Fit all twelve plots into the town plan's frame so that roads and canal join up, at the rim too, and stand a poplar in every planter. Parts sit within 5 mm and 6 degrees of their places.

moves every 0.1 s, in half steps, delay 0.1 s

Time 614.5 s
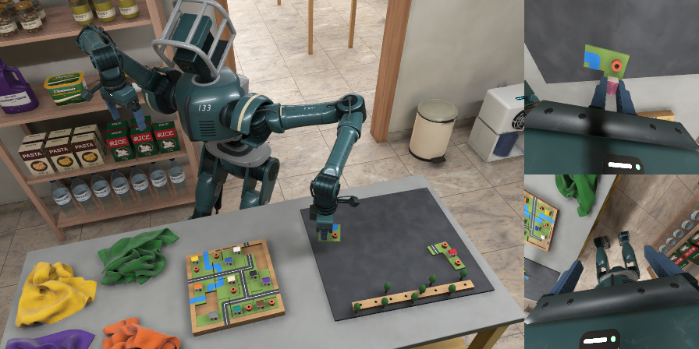C542 R383673499500600499418500557110e349634564 L527749437500600499486499401017e556682505

L407498451500488500500
L405498450500490500500
L404500451498490499500
L406500452498488499500
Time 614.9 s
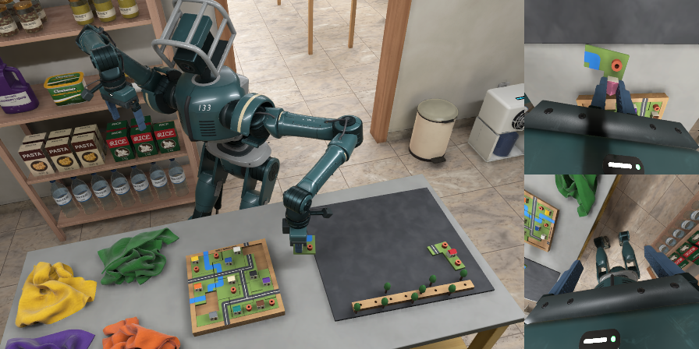C542 R383673499500600499418500557110e349634564 L506749426499600499495499400017e551690487

L406500452499488502500
L404500451499490502500
L404498451497490500500
L407498451498490499500
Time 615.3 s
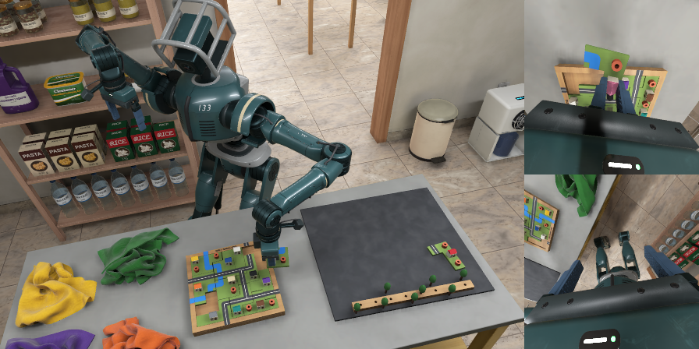C542 R383673499500600499418500557110e349634564 L482749414499600499505499400017e534703465

L406498452500490500500e415528440
L404500451499490502500e412514444
L404498451497488500500e407510451
L406498452497488500500e399512458
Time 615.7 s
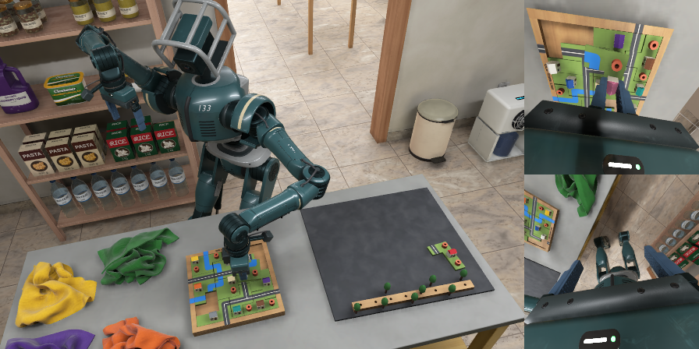C542 R383673499500600499418500557110e349635564 L464749405498600500512500401017e519707455

L407498454499490502500e402502467
L413500456499492502500e400500473
L424506461497494500500e412498482
L437516468
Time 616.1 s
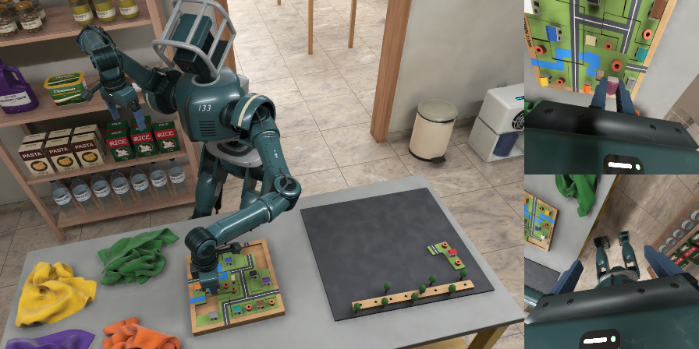C542 R383673499500600499418500557110e349634564 L444749395498600500520500402017e497708447

L458528476
L480540487
L494540495
L498530499
